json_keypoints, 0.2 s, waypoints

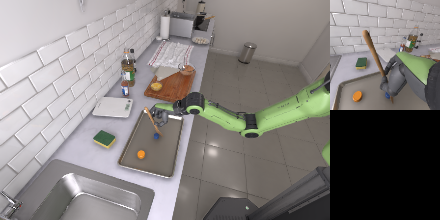R 616 -280 132, 42 26 -87, 64 -76 8, 1, tips 18 34 107, 20 55 107, 7 45 62, -10 43 55. Camera 578 220 698, -1 -72 -69, -100 -4 6
{"arm": {"points": [565.2, -311.2, 236.1, 608.9, -272.2, 130.9, 622.1, -287.9, 132.6], "thumb": [18.1, 34.1, 106.6], "index": [19.8, 54.6, 107.4], "middle": [6.7, 44.7, 62.3], "ring": [-9.9, 42.6, 55.4]}}

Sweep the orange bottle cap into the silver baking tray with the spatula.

{"arm": {"points": [567.9, -306.1, 255.0, 611.8, -267.2, 149.8, 624.6, -282.5, 151.4], "thumb": [18.8, 41.0, 102.9], "index": [20.5, 48.4, 103.4], "middle": [6.7, 44.5, 62.9], "ring": [-9.8, 42.1, 55.5]}}
